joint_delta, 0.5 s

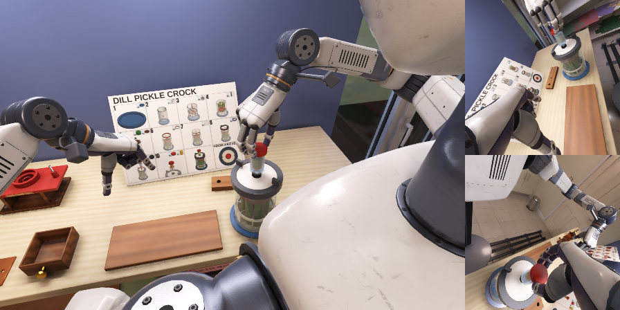R joints 91 37 -74 112 114 -72 -34, 409 -24 268, 5 1 -100, -31 95 -1, 34, tips 15 22 124, 25 71 125, 5 71 125, -10 42 56, -22 42 51. L joints 72 70 -60 109 107 -71 -31, 486 265 217, 0 0 -100, -39 92 0, 69, tips 15 12 123, 15 -101 125, 7 -43 74, -10 -40 66, -22 -39 59. Torso joints 749. Base. Camera 2 203 621, 72 -29 -63, -39 -92 -2

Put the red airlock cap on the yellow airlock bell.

R496501498503494504500485t503534488i498482495m500483494r500500500l500500500 L500500500500500500500501t500499500i500497499m500499499r500500500l500500500 B500500500
